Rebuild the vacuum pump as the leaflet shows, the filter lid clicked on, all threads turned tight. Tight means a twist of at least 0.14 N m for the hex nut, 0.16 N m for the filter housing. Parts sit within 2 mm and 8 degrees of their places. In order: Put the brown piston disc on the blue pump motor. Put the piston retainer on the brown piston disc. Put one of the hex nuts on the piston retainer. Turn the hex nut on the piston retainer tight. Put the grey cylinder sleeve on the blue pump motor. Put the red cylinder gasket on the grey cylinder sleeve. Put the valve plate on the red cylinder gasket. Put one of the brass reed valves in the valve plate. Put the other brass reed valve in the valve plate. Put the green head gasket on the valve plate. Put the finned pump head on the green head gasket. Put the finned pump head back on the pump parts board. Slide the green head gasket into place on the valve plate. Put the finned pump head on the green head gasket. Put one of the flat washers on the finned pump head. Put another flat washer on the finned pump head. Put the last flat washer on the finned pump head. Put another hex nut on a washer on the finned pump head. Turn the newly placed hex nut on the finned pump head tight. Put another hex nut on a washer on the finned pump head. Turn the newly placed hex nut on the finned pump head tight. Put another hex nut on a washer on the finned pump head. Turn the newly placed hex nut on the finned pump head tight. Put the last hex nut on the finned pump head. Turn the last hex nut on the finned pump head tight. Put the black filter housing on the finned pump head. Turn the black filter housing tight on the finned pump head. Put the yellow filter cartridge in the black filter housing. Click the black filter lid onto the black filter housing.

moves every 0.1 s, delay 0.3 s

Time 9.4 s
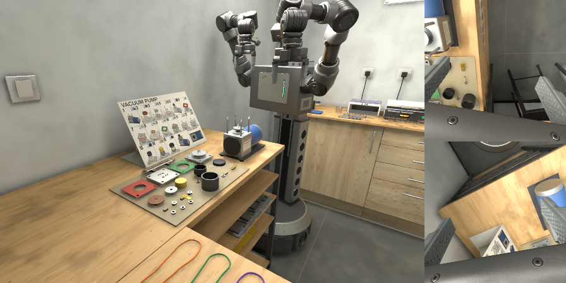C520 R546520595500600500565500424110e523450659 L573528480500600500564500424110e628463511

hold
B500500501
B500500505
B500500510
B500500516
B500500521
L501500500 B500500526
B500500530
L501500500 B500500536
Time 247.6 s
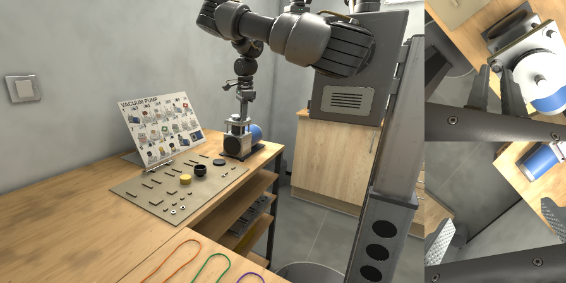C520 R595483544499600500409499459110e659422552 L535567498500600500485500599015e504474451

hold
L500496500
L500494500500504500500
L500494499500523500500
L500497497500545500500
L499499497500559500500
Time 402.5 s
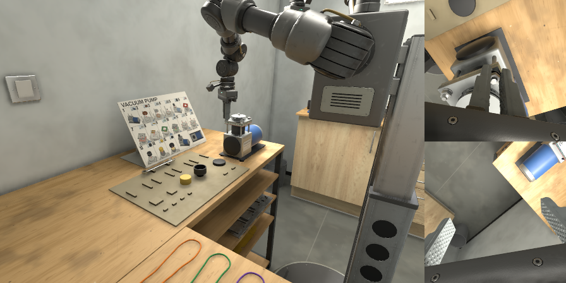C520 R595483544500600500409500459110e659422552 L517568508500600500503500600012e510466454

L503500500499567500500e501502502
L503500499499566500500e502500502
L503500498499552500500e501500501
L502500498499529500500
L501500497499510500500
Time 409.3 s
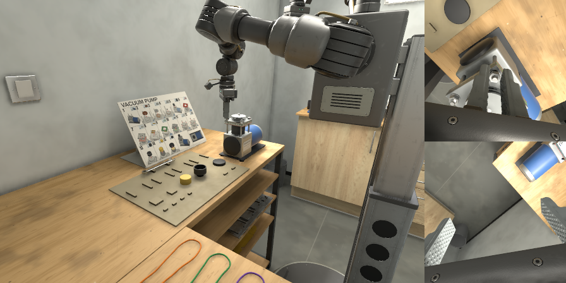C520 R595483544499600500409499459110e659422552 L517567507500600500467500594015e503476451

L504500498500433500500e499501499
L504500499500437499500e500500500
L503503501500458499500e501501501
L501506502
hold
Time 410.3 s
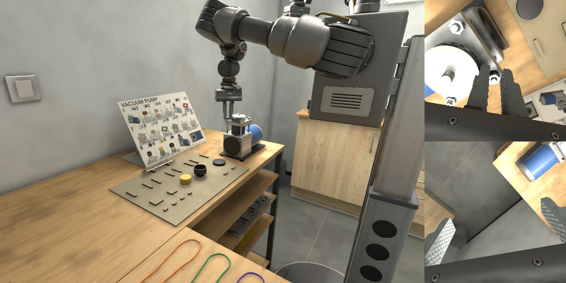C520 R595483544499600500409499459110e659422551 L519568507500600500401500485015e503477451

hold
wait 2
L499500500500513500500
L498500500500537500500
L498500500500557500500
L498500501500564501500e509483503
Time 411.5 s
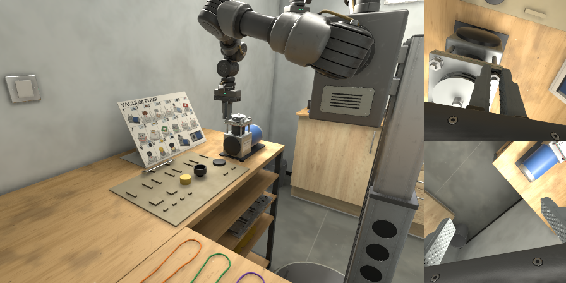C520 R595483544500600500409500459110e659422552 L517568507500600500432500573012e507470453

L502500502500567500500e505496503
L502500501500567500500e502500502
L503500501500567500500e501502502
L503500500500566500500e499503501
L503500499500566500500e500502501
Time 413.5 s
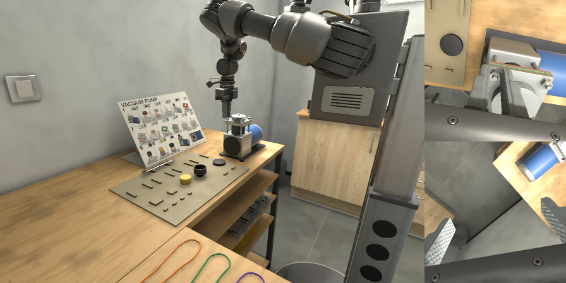C520 R595483544500600500409499459110e659422552 L517567509500600500532500595015e505474452

L502500496500434500500e499498498
L503500497500433500500e498501498
L503500497500433500500e500498499
L504500498500433499500e499500499
L504500499500433499500e501497500
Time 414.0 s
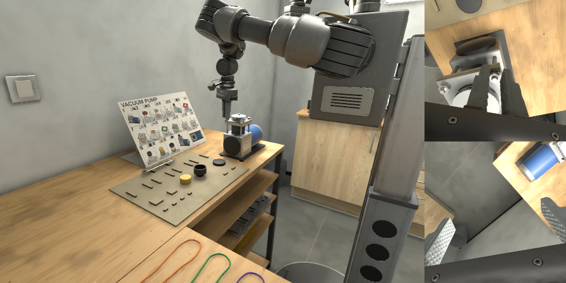C520 R595483544499600500409499459110e659422552 L517567507500600500438500578015e503476451

L503501500500446500500
L501504501500470500500
L501506502
hold
hold
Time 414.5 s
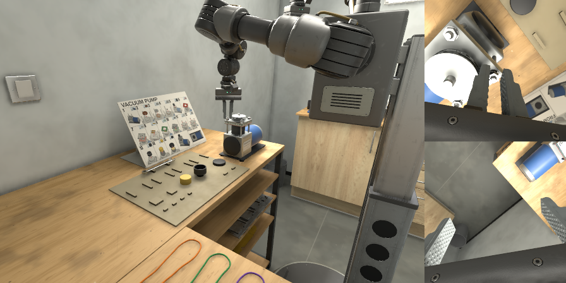C520 R595483544499600500409499459110e659422552 L519567506500600500401500488015e503477451

hold
hold
L500500499500500500493
hold
hold
hold
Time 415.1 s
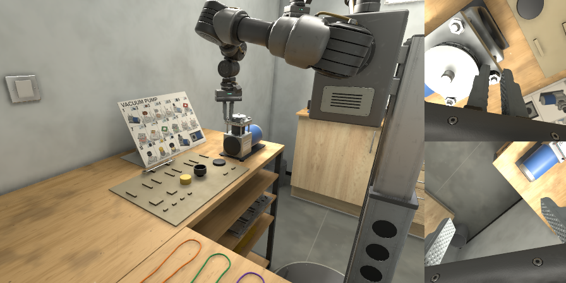C520 R595483544499600500409499459110e659422552 L519568507500600500401500485015e503478451

L499500500500514500500
L498500500500537500500
L497500500500557501500e507487503
L497500501500565501500
L498500502500566501500e511483505
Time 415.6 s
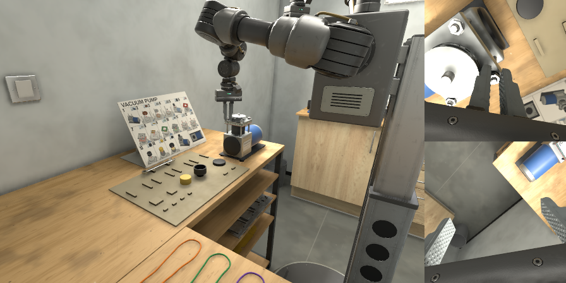C520 R595483544499600500409499459110e659422552 L519568507501600500400501496012e503477451

L499500502500566501500
L499500502500567500500
L500500502500567500500e513485506
L501500502500567500500
L502500502500567500500e508493504
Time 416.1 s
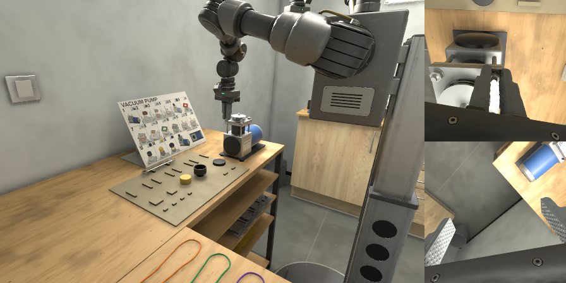C520 R595483544500600500409500459110e659422552 L517569507500600500450500587012e508469453

L502500501500566500500e502501502
L503500501500566500500e500502501
L503500500500566500500e501501502
L503500499500567500500e501501502
L503500498500552500500
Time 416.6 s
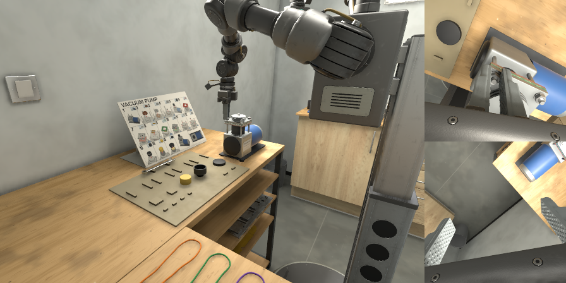C520 R595483544499600500409499459110e659422551 L517569509500600500556500583012e511466455

L502500498500529500500
hold
hold
L500500497499500500510
L500500497499500500503
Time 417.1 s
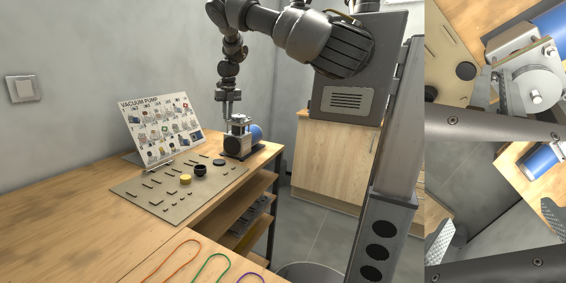C520 R595483544499600500409499459110e659422552 L518569510500600501599500515012e512465455

L499499498499486500500
L498495499500462500500
L499493500500442500500
L496495499500434500500
L497499498500434500500
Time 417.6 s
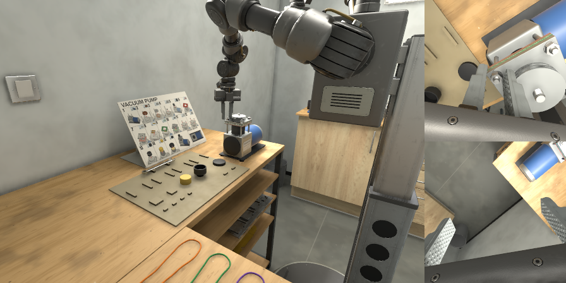C520 R595483544500600500409499459110e659422552 L518569509500600500597500525016e511467455

L497501496500433500500e489515495
L498500495500433500500e490513495
L500499495500433500500e490514495
L502500496500433500500e492512496
L502500496500434500500e496506498
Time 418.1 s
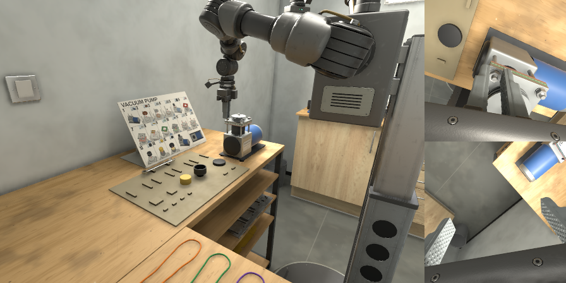C520 R595483544500600500409499459110e659422551 L516567508500600500511500599015e505473452

L503500497500434500500e498500498
L503500498500433500500e498501498
L504500498500433500500e500498499
L504500498500433500500e500501500
L503501500500447500500e499504500
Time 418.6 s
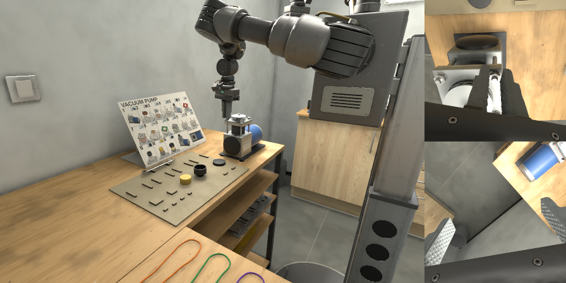C520 R595483544500600500409499459110e659422552 L517567507500600500422500562015e503476451

L502505502500471500500
L500506502
L500504501
hold
hold
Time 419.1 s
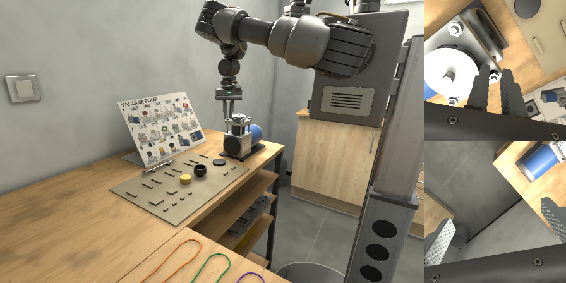C520 R595483544499600500409499459110e659422551 L519568507500600500401500485015e503478451

L500500499500500500485
L500500500
hold
hold
L499500500500504500500
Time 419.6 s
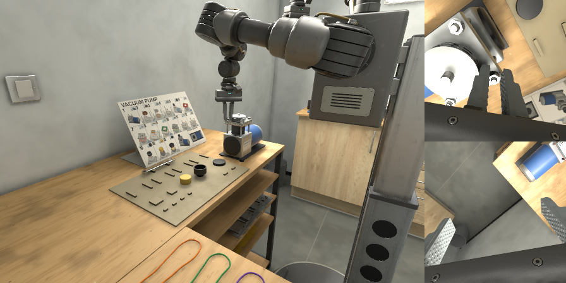C520 R595483544499600500409499459110e659422551 L519569507500600500401500485012e503479452

L499500500500523500500
L498500500500545500500
L497500501500557500500e505487501
L498500501500561500500
L498500502500561500500e509484503
L499500502500561500500
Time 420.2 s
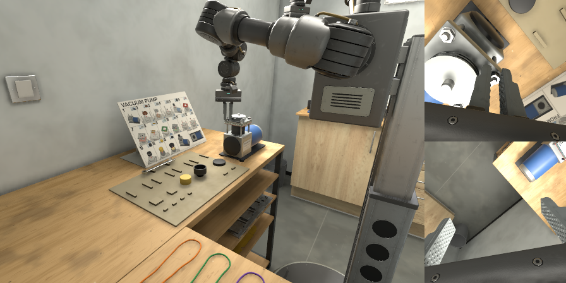C520 R595483544499600500409499459110e659422552 L518569507500600500403500523012e504476452

L500500502500562500500
L500500502500562500500e511486505
L501500502500561500500
L502500501500562500500
L502500501500562500500e505496503
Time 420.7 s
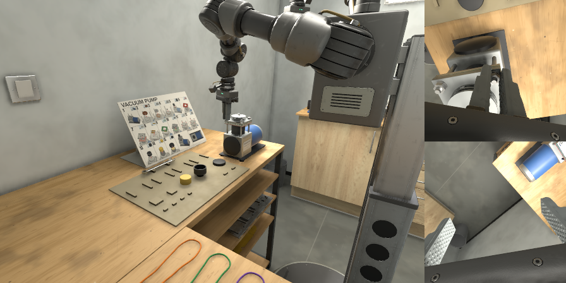C520 R595483544500600500409499459110e659422552 L517569508500600500470500595012e508469453

L503500501499561500500e502501502
L503500500499562500500e500504502
L503500499500562500500e501501502
L503500499500561500500e501500501
L503500498500557500500e501500501
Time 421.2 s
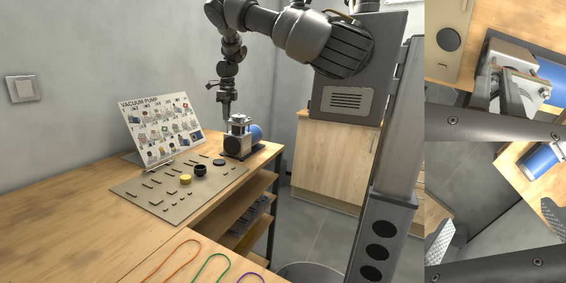C520 R595483544500600500409499459110e659422552 L517569509500600500575500567012e511467455

L502500497499539500500
L501500497499518500500
hold
hold
L500500499500500500500
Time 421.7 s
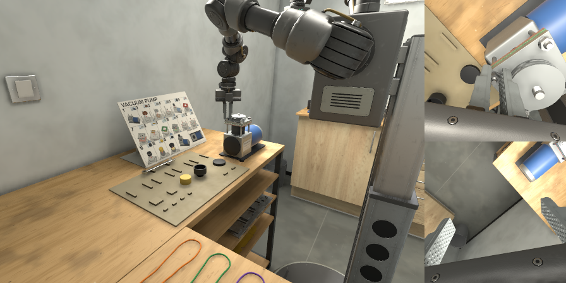C520 R595483544499600500409499459110e659422552 L519569510500600501600500499012e512466455

hold
hold
hold
L500500500
hold
hold
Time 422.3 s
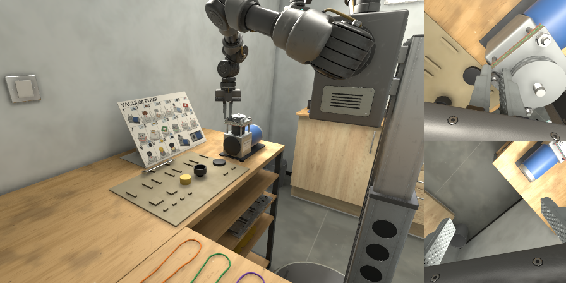C520 R595483544499600500409499459110e659422552 L519569510500600500600500497012e512466455

hold
L500500500500500500510
L500500500500500500504
hold
hold
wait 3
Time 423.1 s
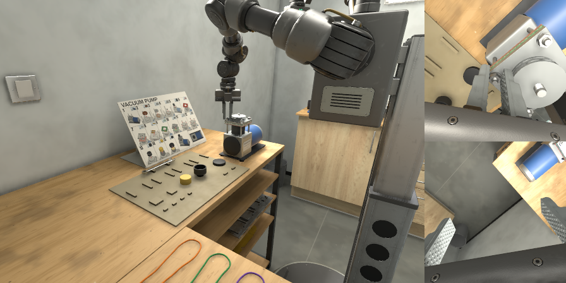C520 R595483544500600500409499459110e659422552 L518569510500600500600500498016e512466455

L501487498
L502475497500498500500
L507471498500486500500
L513477500500471500500
L518486502499459500500
L521493503499454500500
L524498504500452500500
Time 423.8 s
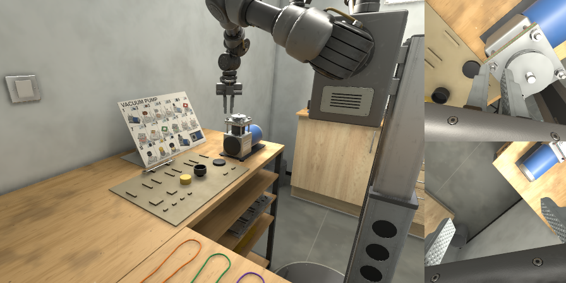C520 R595483544499600500409499459110e659422552 L521560509500600501599500515016e512461453

L525499504500450500500e503509508
L525500503500451500500e504510509
L524501502500450500500e504510509
L523503502500450500500
L519504503500451500500
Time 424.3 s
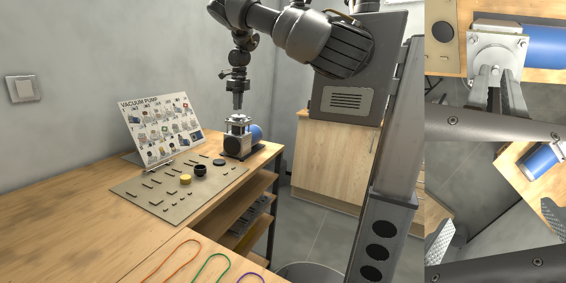C520 R595483544500600500409500459110e659422552 L532558511500600500557500582016e513465456

L517506503500451499500e504512508
L516509502500452500500e506506507
L514514501500460500500e505510508
L512519501500470500500e503517509
L507520501500483500500e500518506
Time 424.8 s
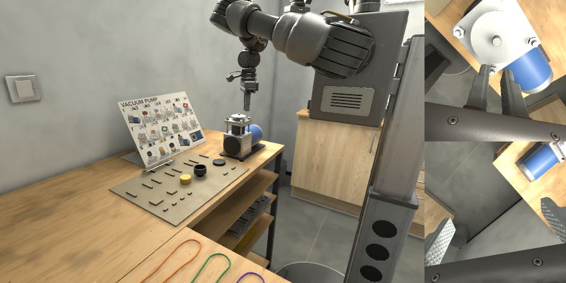C520 R595483544500600500409499459110e659422552 L541560512500600500479500598016e515471460

L503519500e499515504
L500512500e500506502
Le499502500
hold
L500499499
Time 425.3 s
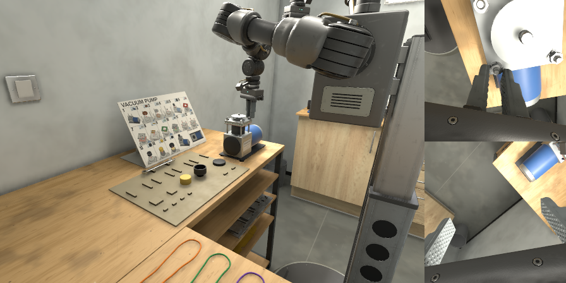C520 R595483544499600500409499459110e659422551 L545569513500600500452500588016e516477463

hold
hold
hold
hold
L499499500
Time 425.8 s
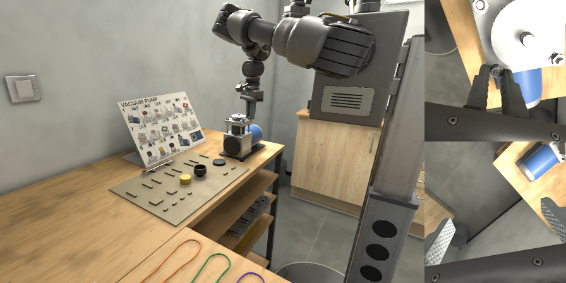C520 R595483544499600500409499459110e659422552 L545569513500600500452500588016e516477463

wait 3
L500500500500500500484
hold
hold
L500500500
hold
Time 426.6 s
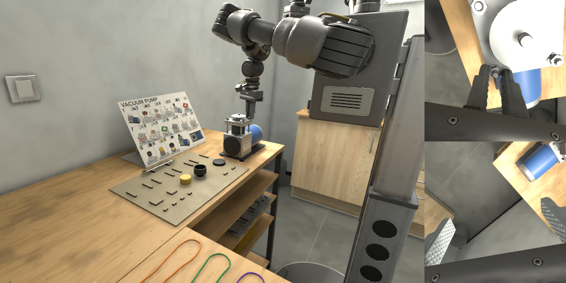C520 R595483544499600500409499459110e659422552 L544569513500600500452500588016e516477463

hold
L500500500500504500500
L501500500500512500500
L501500500500514500500
L501500500500510500500
hold
